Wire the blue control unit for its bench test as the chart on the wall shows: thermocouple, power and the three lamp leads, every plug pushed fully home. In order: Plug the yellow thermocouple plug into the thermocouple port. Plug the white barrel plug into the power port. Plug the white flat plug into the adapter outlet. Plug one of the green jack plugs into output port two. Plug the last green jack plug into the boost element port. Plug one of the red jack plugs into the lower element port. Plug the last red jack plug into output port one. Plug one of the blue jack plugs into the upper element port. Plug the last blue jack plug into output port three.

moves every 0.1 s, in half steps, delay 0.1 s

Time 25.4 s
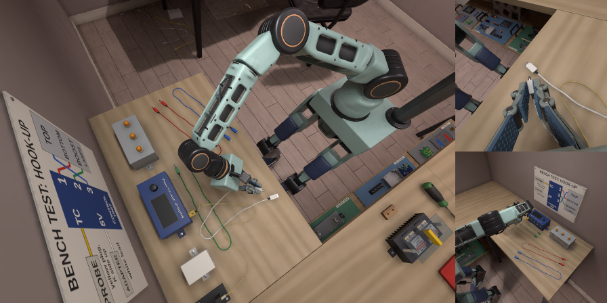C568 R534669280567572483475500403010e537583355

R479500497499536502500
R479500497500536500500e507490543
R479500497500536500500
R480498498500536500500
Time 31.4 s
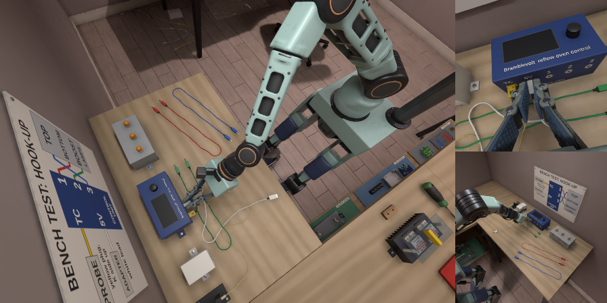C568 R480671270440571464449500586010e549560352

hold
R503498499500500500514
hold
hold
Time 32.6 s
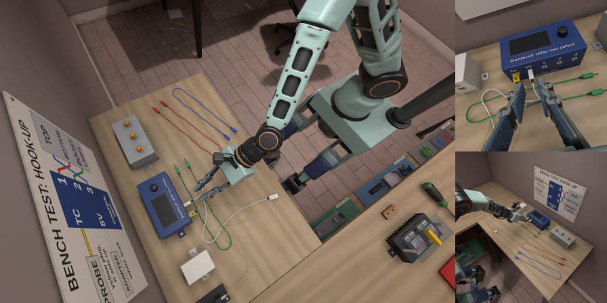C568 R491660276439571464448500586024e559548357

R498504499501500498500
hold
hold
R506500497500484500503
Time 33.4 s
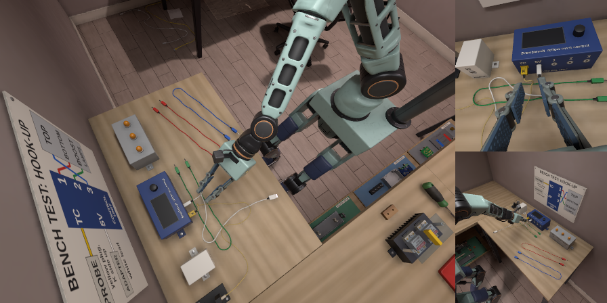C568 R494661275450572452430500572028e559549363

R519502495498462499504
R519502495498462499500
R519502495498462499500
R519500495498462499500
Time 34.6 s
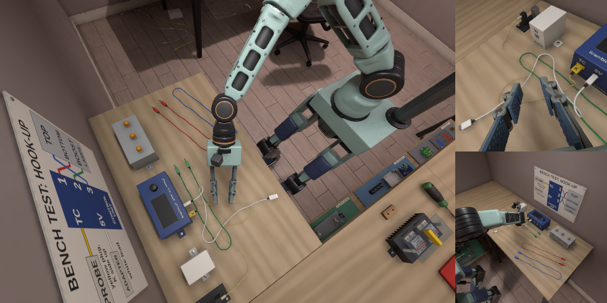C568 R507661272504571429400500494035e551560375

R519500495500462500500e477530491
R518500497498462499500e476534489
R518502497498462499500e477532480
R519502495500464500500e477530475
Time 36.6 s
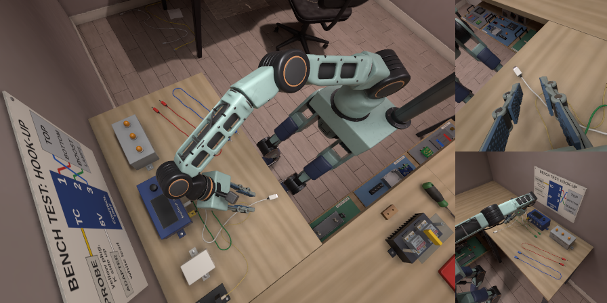C568 R527662268572569494492500400035e537591334

R520504498500462500500
R520508498501462498500e514528452
R523516500501464498500
R532536505500472500500
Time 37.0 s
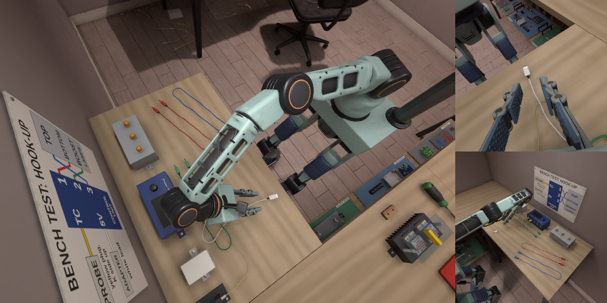C568 R531664268571569515520500402035e540596322

R536550509500484500500
R521534508500494500500
R505512503500498500500
hold
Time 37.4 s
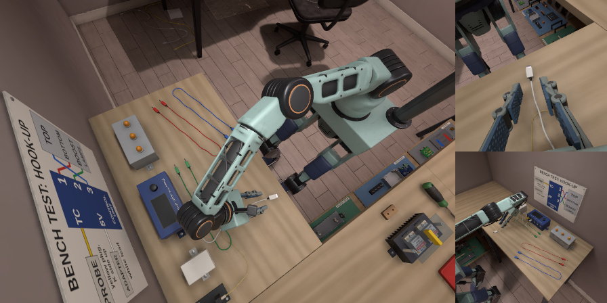C568 R537672269569569523531500405035e540598320

hold
R518510506500502500500
R537520512500504500500
R546524517500504500500
R541524517497504501500
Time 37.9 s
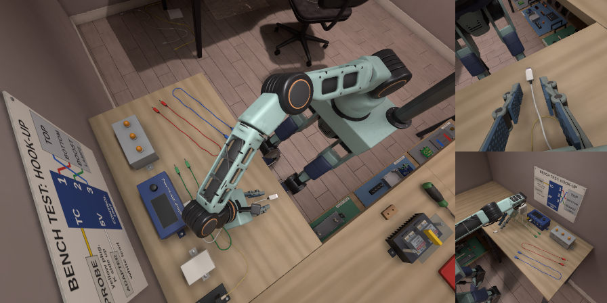C568 R541674271569569522530500405035e540595323

R534524513
R527524509500504500500
R518522506
R510518503
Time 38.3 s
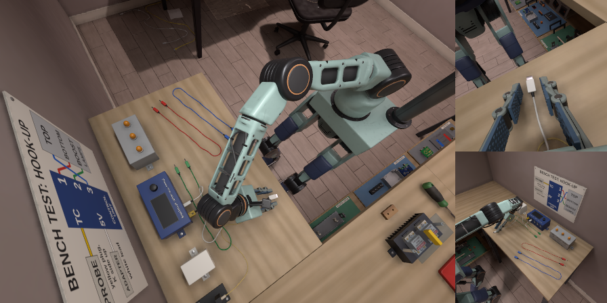C568 R549679273569570520528500404035e538592329

R502510501
R502508501
R502508501500498500465
hold
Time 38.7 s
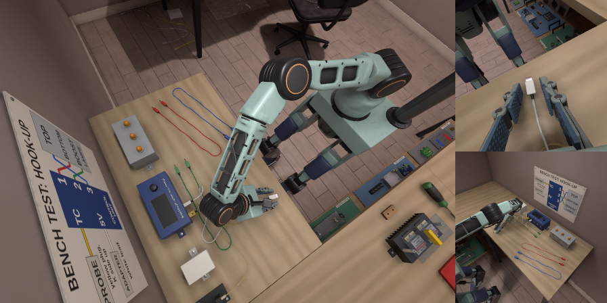C568 R550681274569569519527499404035e538592329

R502508501502500501500
hold
hold
hold
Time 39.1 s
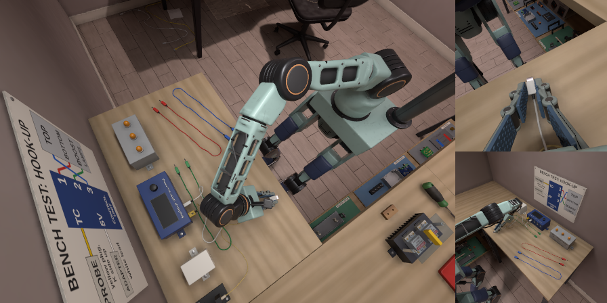C568 R550681273570569519527499404016e538593329

hold
hold
R497472505502500501500e501486510
R495442504502504501500e503468518
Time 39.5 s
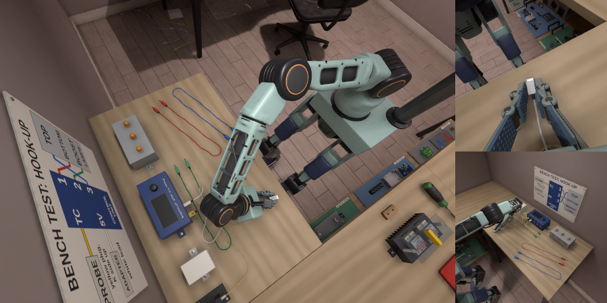C568 R550681273570569519527499404015e538593329

R492440493502518501500
R489462487500530500500
R487480483498536499500
R487488483498538499500
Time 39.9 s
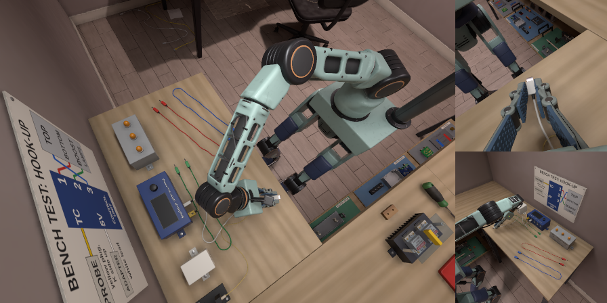C568 R548670272571570508512500401015e539586334

R488496484500536500500
R487500486500536500500
R486500485500536500500
R486498485500536500500e500488544
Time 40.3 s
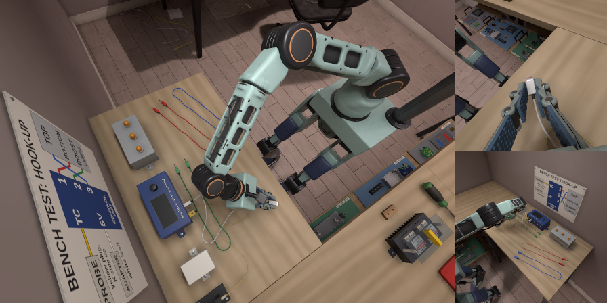C568 R545669268571569488484500401015e538582342

R487498486500538500500
R487500486497538501500
R486500485499536502500
R486498485500536500500
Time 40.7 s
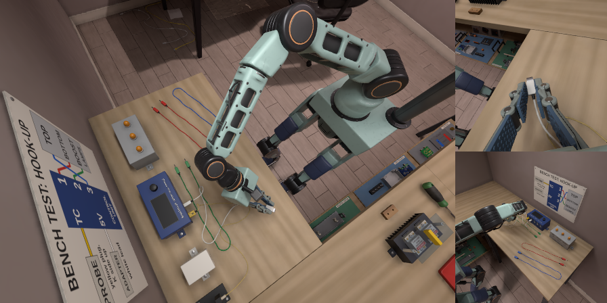C568 R542669265565569468457499410015e538579351

R487500483500536500500
R486500485500536500500
R486498485500536500500
R486498485499536502500
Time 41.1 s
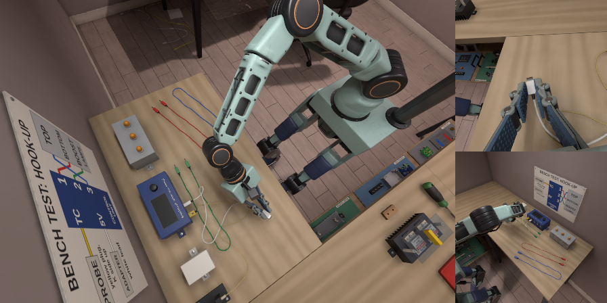C568 R539668261554569452434500425015e540574357

R486498485499536502500
R487498483500536500500e512484528
R486498485500536500500e511484525
R485500487499536502500
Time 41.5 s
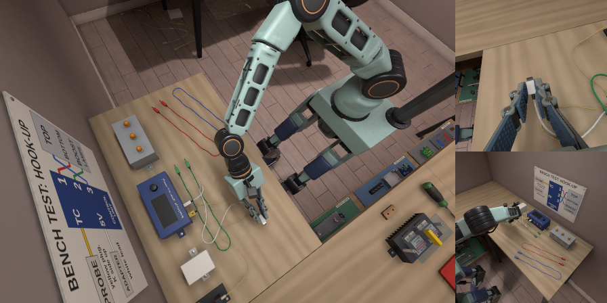C568 R536668258539569439416500446015e543570363

R486498485499536502500
R486498485500536500500
R485498487500538500500
R486500485500536500500
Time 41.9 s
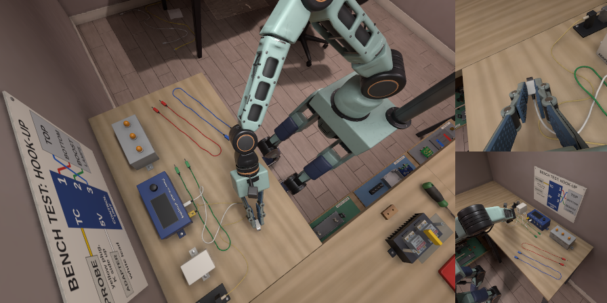C568 R533668255520569431404499471015e546565366

R486500485500536500500
R486498485500536500500
R485498487499536502500
R485500487499536502500
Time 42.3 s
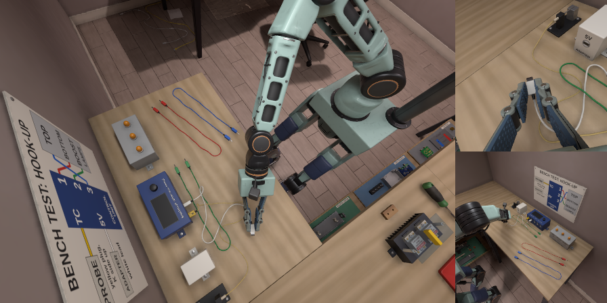C568 R530667252501569428400499498015e548562366

R485500487500536500500
R486498485500536500500
R485498487502536501500
R486498488502536501500
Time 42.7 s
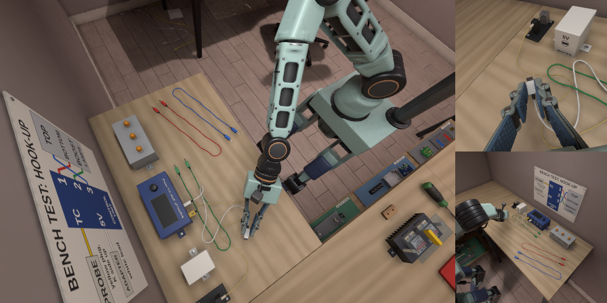C568 R526667249481569430403499526015e548562364

R485498487500536500500
R485498487500538500500e503496455
R485500487501538503500e504494449
R485498487501536503500
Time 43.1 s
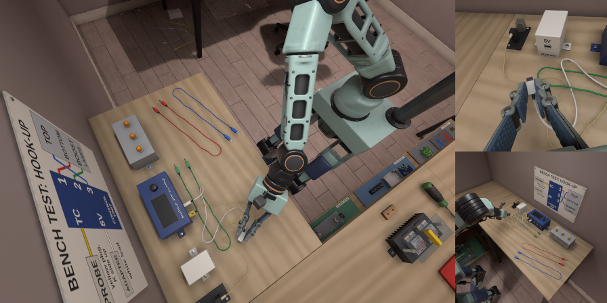C568 R523667246462569438414499552015e548561356

R483498486500536500500
R483500486500536500500
R483502486502536501500
R479504484502534501500
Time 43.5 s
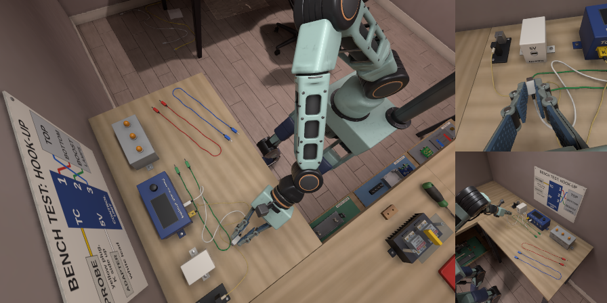C568 R520667243447569451432499573015e549561345

R473512480500530500500
R465520477499524502500
R463520476499512502500
R467512481500504500500
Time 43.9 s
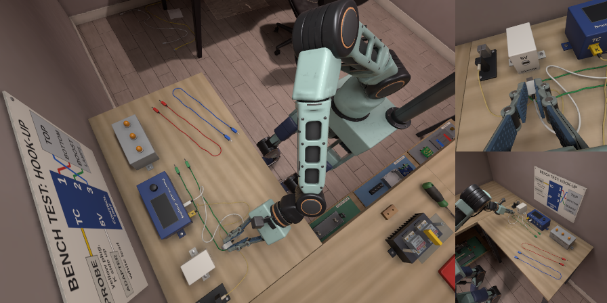C568 R513670238438569463448499586015e549566333

R481504489
hold
hold
hold
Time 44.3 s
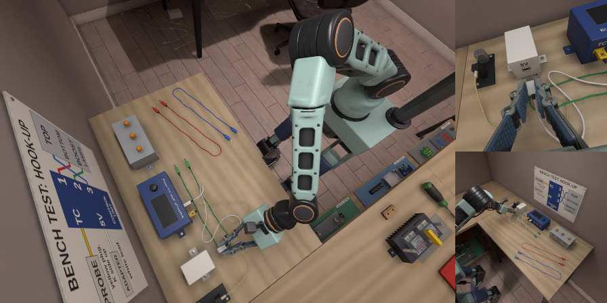C568 R510671236438569464449499586015e548568330

R491498492
R481498485
R481500485
R484498488
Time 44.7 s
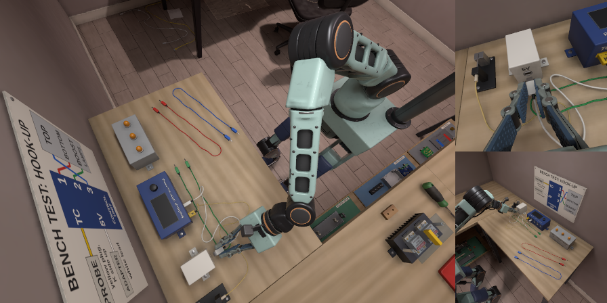C568 R507671234438569464449499586015e548569330

R484498491
R484500491
hold
hold
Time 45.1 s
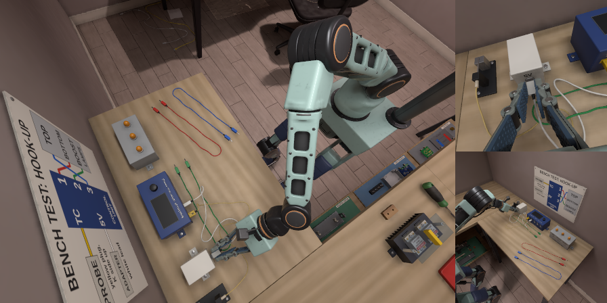C568 R505671233438570464449499586015e547570329

R486500492
R479498488500498504500
R476496486
R474494485496500507500
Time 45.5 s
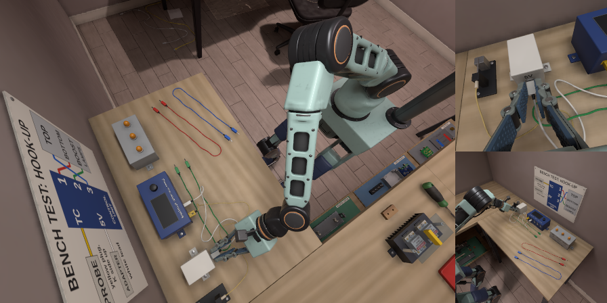C568 R504671232438570464448498586015e547570328

R475492488
R478492490
R483494493497500505500
R489496496498500503500
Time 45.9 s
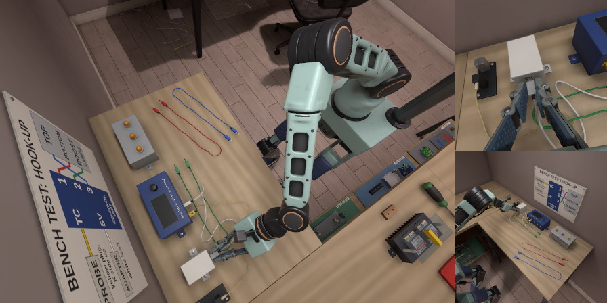C568 R504671232438570464448499586015e547571328

R496498500
R501500503499500502500
hold
hold
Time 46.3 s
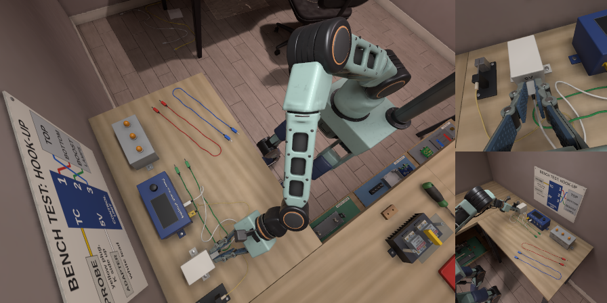C568 R504671232438569463448499585015e547570328

R501500503500502500514
hold
hold
hold
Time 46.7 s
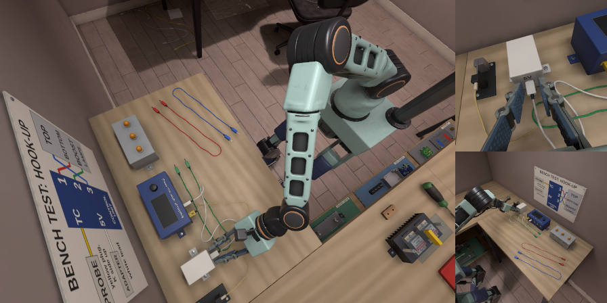C568 R504671232438569464449499586029e547570328

R504496500
R516484509
R529468517e511470518
R545452526e519456527
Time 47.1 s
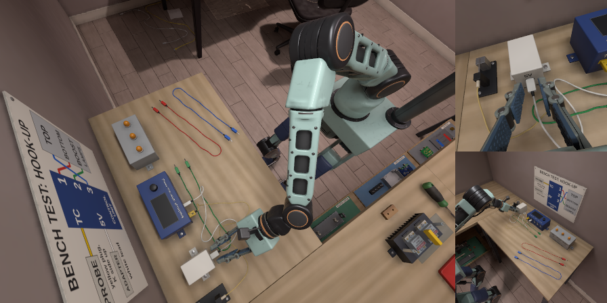C568 R506669233438569464449499586029e548569329

R550450529
R532468521
hold
hold
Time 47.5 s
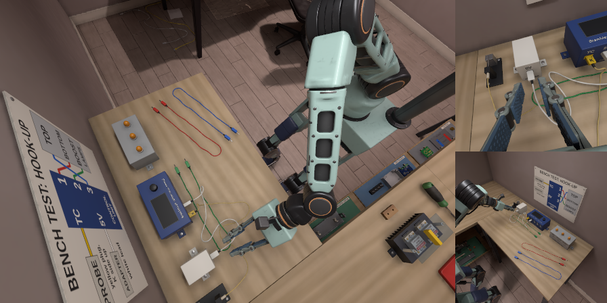C568 R515660238438569463449499586029e552560334

hold
R488500516500514500500
R474500533500530500500
R468500539502536501500
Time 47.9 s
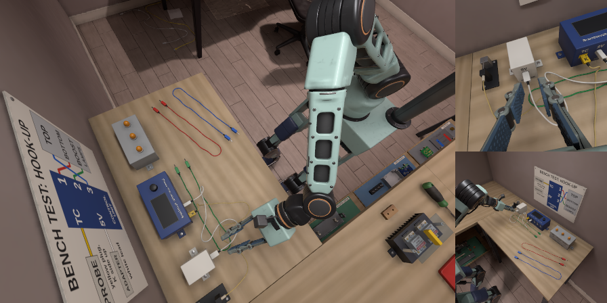C568 R512660242434569471458499591029e553560333

R468502539502536501500
R469502538499536502500
R469502538499536502500
R469502538501536503500
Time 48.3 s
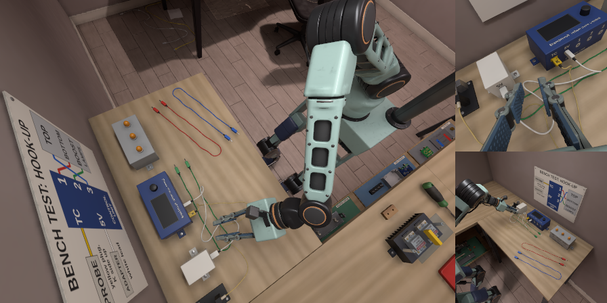C568 R505661249429569487481499598029e553561330

R468502539502538501500
R471500539500536500500
R470502540499536502500e491520488
R471502539501536503500e490524485
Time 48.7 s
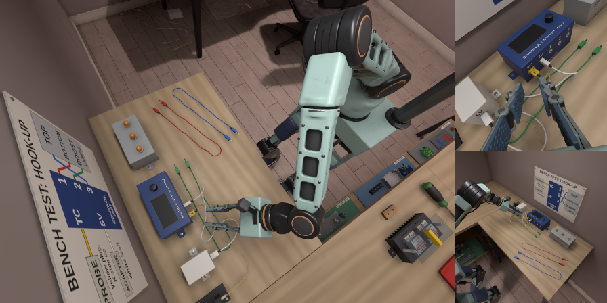C568 R499661258428569507509499600029e552564326

R469502538502536501500e491524483
R471500539502536501500e493524484
R470500540501536503500
R471502539499536502500
